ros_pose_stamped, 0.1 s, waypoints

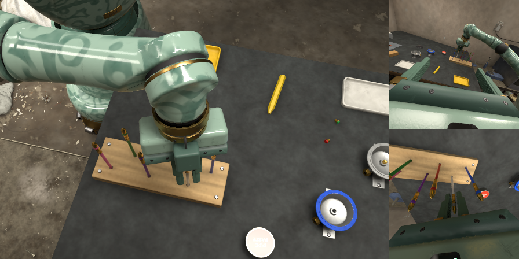R 735 -155 109, 25 -13 -96, 48 88 0, 14. L 455 259 241, 67 -74 -10, -74 -67 6, 110. Camera 861 -238 627, -32 24 -92, 60 80 0
right_pose: {position: {x: 0.7354, y: -0.1551, z: 0.1095}, orientation: {x: 0.244, y: 0.959, z: -0.035, w: 0.138}}
right_gripper: {position: 0.0140}
left_pose: {position: {x: 0.4548, y: 0.2585, z: 0.2407}, orientation: {x: 0.687, y: -0.279, z: 0.604, w: 0.291}}
left_gripper: {position: 0.1100}

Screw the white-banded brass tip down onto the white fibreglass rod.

right_pose: {position: {x: 0.7357, y: -0.1516, z: 0.1101}, orientation: {x: -0.022, y: 0.990, z: 0.003, w: 0.142}}
left_pose: {position: {x: 0.4544, y: 0.2586, z: 0.2410}, orientation: {x: 0.684, y: -0.283, z: 0.604, w: 0.294}}
